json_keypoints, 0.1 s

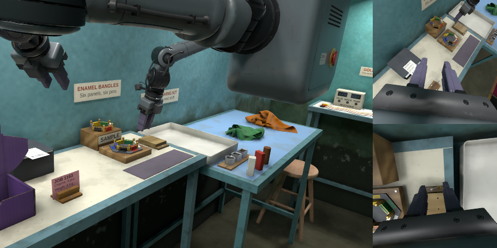R 562 -159 58, 25 3 -97, 10 -100 -1, 34. L 449 305 288, 37 -63 -68, -86 -50 0, 34. Base. Camera -237 770 436, 52 -81 -28, -82 -56 9
{"right": {"points": [531.4, -162.9, 173.6, 559.3, -132.1, 57.7, 564.6, -186.3, 57.4]}, "left": {"points": [405.2, 380.7, 369.5, 426.2, 291.1, 287.9, 472.7, 318.1, 287.9]}, "base": [0.0, 0.0, 0.000]}

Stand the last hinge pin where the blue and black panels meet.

{"right": {"points": [532.3, -162.7, 170.5, 560.5, -133.5, 54.7, 565.5, -184.8, 54.5]}, "left": {"points": [405.2, 380.7, 369.4, 426.2, 291.0, 287.9, 472.7, 318.0, 287.9]}, "base": [-0.1, 0.1, 0.000]}
